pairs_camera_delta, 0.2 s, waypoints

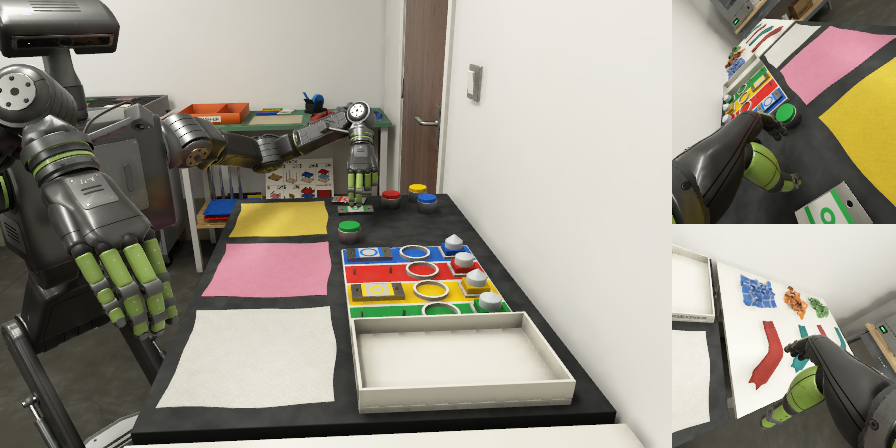R -215 78 509, 2 92 39, 77 23 -59, 96, tips 15 -12 123, 21 106 124, 4 106 125, -13 107 122, -28 104 102. L 52 -70 1256, 1 93 36, 4 -36 93, 62, tips 15 -9 125, 24 -86 125, 6 -86 125, -10 -40 66, -21 -39 59. Base. Camera 494, -2 -92 -38

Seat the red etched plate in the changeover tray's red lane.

R: position x=+0 y=+0 z=+0 | L: position x=-2 y=-9 z=+33 rotation rx=+0.2 ry=+0.2 rz=+0.2 grip=-1 thumb thumb_x=+0 thumb_y=+0 thumb_z=+0 index index_x=+0 index_y=+0 index_z=+0 middle middle_x=+0 middle_y=+0 middle_z=+0 ring ring_x=+0 ring_y=+0 ring_z=+0 little little_x=+0 little_y=-1 little_z=-1 | base forward=+0 left=+0 turn_left=+0.0
